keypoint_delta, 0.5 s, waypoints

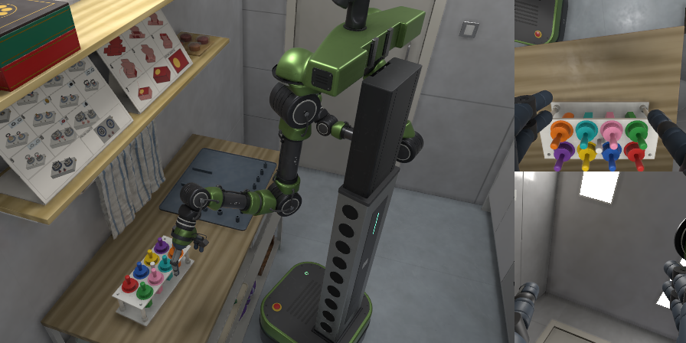R 221 770 1587, -15 -98 13, 76 -19 -62, 126, tips 0 -75 146, 12 74 147, -12 74 147. L -217 1101 896, 0 100 1, -51 1 -86, 100, tips 0 59 145, 12 -57 147, -12 -58 146. Base. Camera 2122, 1 63 78, 100 -1 0

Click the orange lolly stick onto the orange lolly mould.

R500500500500501501500500501t500500500i500500500m500500500 L501499498499500494504501502t500500500i500499500m500500500 B500500500
